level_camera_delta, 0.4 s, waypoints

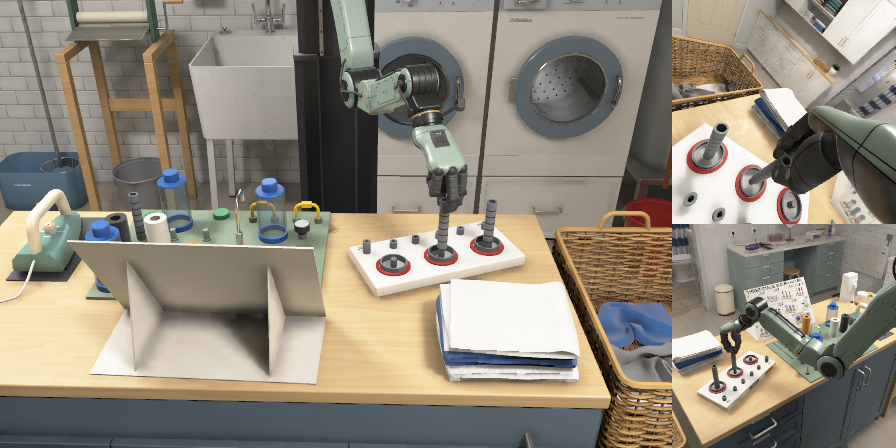R 221 697 1263, -1 100 -3, 31 -3 -95, 12, tips 20 39 148, 31 68 150, 8 72 150, -13 51 67. Camera 1725, -1 51 86, 100 2 0

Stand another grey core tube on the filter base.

R499502500500500500489t502514496i498492497m500492497r500499501
